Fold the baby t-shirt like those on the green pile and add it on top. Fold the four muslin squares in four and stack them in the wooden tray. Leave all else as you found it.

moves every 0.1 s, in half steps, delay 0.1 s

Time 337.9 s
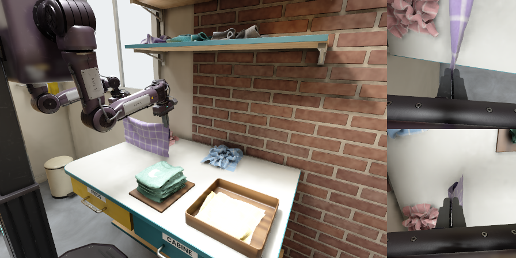C519 R463579494511598517445520419002e409547408 L388579545511598517445520419002e326547464

R461478440 L458478441
R525496534 L525494534
R577504612 L577502610
R532504546 L532504546
R449504427 L449504427
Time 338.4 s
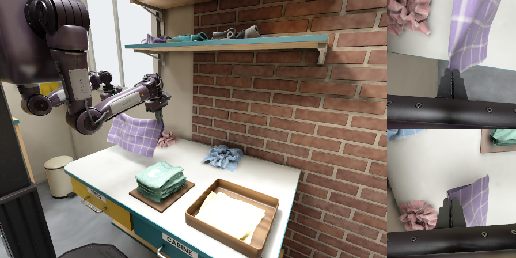C519 R462574494511598517445520419002e413546415 L388574545511598517445520419002e331547470

R449498427 L449500427
R507500514 L509502514
R554524578 L554524578
R566540589 L561540590
R541530555 L538530556500500500500
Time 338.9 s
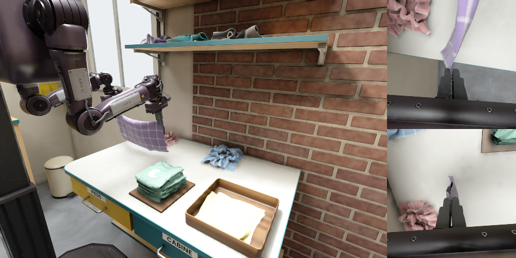C519 R461577493512598517445521419002e414546413 L387577544511598517445521419002e329547470

R509508512 L509506512
hold
hold
L495496495
R503502505500500500500
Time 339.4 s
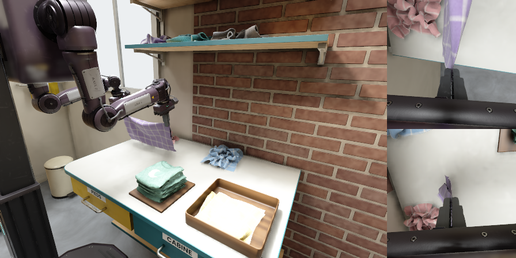C519 R466580499511598518445521419002e418546415 L391580550512598518445521419002e330546474

hold
hold
hold
hold
hold
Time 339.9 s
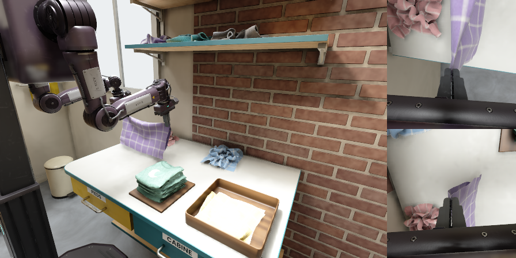C519 R467581501511598517445520419002e418546416 L392581552511598517445520419002e330546475

hold
hold
hold
hold
hold
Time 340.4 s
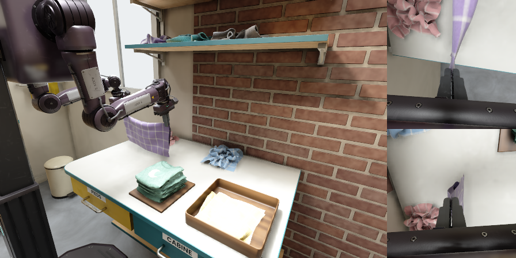C519 R467581500511598517445521419002e418546415 L392581552511598517445520419002e330546475

hold
hold
hold
hold
hold
